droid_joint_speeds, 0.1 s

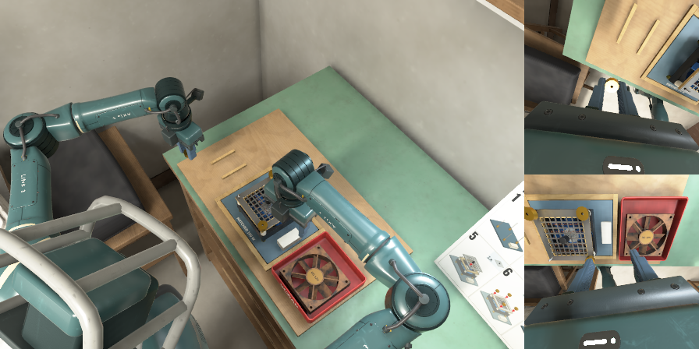R joints 99 28 -88 100 -81 94 85, 437 -78 973, 0 1 -100, -21 -98 -1, 64. L joints 97 49 -92 93 -86 92 32, 498 254 938, 1 0 -100, -20 -98 0, 23. Torso joints 332. Base. Camera 39 -272 1854, 45 30 -84, 51 -86 -3

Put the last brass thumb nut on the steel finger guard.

[0.15, 0.45, 0.20, 1.04, 0.33, 0.03, 0.98, 0.05, 0.03, -0.39, 0.02, 0.10, 0.02, 0.02, 2.32, 0.84, 0.001, 0.000, 0.000, 0.00]
